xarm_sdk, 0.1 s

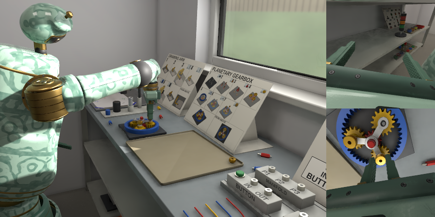R 589 73 828, 0 0 -100, 30 95 0, 22. L 232 310 607, 69 -72 -7, -71 -66 -25, 110. Base. Camera 24 -1100 1276, 45 84 -30, 88 -47 1
right.set_servo_cartesian([589.1, 73.5, 828.1, 179.9, 0.1, 162.5])
right.set_gripper_position(174)
left.set_servo_cartesian([232.3, 309.6, 607.3, -105.5, -75.2, -121.5])
left.set_gripper_position(850)
base.move(0.0, 0.0, 0.0)

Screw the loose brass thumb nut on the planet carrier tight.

right.set_servo_cartesian([589.5, 73.6, 828.5, 179.9, 0.1, 137.7])
right.set_gripper_position(4)
base.move(0.0, 0.1, 0.0)
